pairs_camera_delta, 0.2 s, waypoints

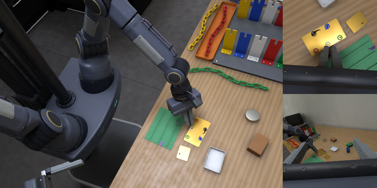R -133 218 561, 94 -30 13, 33 84 -43, 110. L 174 101 894, 27 77 57, -90 41 -13, 6. Camera 1752, -13 -54 -83

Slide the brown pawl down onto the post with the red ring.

R: position x=+0 y=+0 z=+0 rotation rx=-0.1 ry=+0.1 rz=+0.0 | L: position x=+0 y=-1 z=+0 rotation rx=+0.0 ry=+0.5 rz=+0.0 grip=+1
